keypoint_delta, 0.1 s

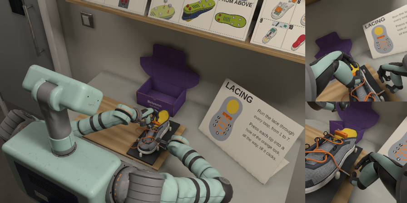R 68 1105 956, -42 88 22, 47 0 88, 3, tips 15 28 90, 15 51 92, 6 37 62. L 16 983 987, 47 88 1, -45 25 -86, 3, tips 15 -28 90, 15 -51 92, 6 -36 62. Base. Camera 1150, 0 65 76, 100 0 0

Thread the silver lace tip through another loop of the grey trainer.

R507512492481487512486485519t500500500i500500500m500500500 L500500500502499504498501496t501500500i500499500m500500500 B500500500
